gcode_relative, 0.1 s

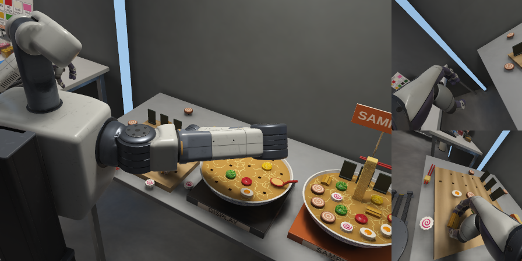R 404 -159 29, -16 16 -98, 73 68 -1, 36, tips 15 21 124, 24 72 126, 6 72 125, -10 42 56, -22 42 51. L 579 327 228, 20 -2 -98, -97 9 -21, 47, tips 15 -16 124, 23 -77 125, 6 -78 125, -10 -40 66, -21 -39 59. Base. Camera -545 -528 888, 80 21 -56, 28 -96 3

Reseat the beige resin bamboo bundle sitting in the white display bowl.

T1 G91 G1 X0.0 Y0.0 Z-0.9 A0.0 B0.0 C0.0 S21.9
T2 G91 G1 X0.0 Y0.0 Z0.0 A0.0 B0.0 C0.0 S46.6
